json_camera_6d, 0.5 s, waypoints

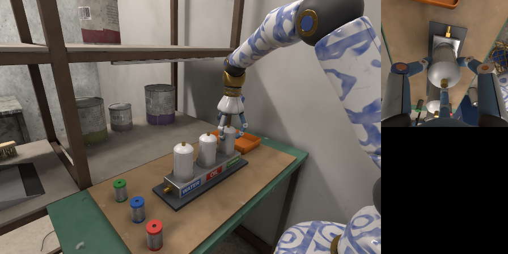R 138 27 757, -3 92 38, 40 37 -84, 52, tips 0 -34 146, 29 18 146, -29 17 146. Base. Camera 460, 3 -92 -38
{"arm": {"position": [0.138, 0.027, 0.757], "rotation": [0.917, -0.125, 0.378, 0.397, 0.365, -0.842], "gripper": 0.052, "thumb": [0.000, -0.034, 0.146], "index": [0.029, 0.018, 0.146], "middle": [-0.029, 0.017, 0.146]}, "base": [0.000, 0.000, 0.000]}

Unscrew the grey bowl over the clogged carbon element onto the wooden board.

{"arm": {"position": [0.139, 0.026, 0.755], "rotation": [0.526, -0.310, 0.792, 0.850, 0.229, -0.475], "gripper": 0.037, "thumb": [0.000, -0.002, 0.131], "index": [-0.006, -0.007, 0.124], "middle": [0.008, -0.004, 0.124]}, "base": [0.000, 0.000, 0.000]}
